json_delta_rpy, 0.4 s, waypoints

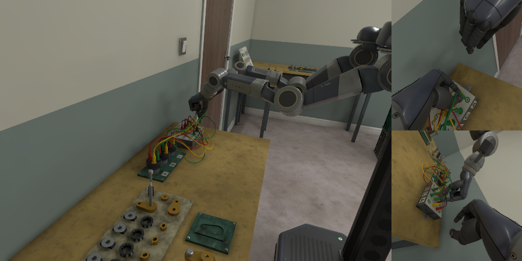R 735 -93 958, 56 20 -80, 13 94 32, 7, tips 15 31 125, 15 63 125, 7 43 74, -10 41 66, -21 39 60. L 726 32 912, -3 -8 -100, -89 45 -1, 0, tips 14 -40 125, 16 -57 126, 7 -44 65, -10 -42 58, -22 -41 53. Base. Camera 384 1116 1333, 29 -87 -40, -94 -34 6

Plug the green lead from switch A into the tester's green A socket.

{"right": {"position": {"x": 0.0, "y": 0.0, "z": 0.1}, "thumb": {"thumb_x": 0.0, "thumb_y": -0.2, "thumb_z": 0.0}, "index": {"index_x": 0.4, "index_y": -0.7, "index_z": 0.0}, "middle": {"middle_x": 0.0, "middle_y": 0.1, "middle_z": 0.2}, "ring": {"ring_x": 0.0, "ring_y": 0.1, "ring_z": 0.0}, "little": {"little_x": 0.3, "little_y": 0.4, "little_z": -0.4}}, "left": {"position": {"x": -0.6, "y": 1.1, "z": -12.3}, "rotation": {"roll": -0.8, "pitch": 0.0, "yaw": 0.0}, "thumb": {"thumb_x": 1.0, "thumb_y": -9.8, "thumb_z": -3.0}, "index": {"index_x": 1.4, "index_y": 10.1, "index_z": -3.2}, "middle": {"middle_x": -0.1, "middle_y": 0.1, "middle_z": 0.5}, "ring": {"ring_x": 0.0, "ring_y": 0.0, "ring_z": -0.3}, "little": {"little_x": 0.6, "little_y": 0.7, "little_z": 0.8}}, "base": {"forward": 0.1, "left": 0.1, "turn_left": 0.0}}
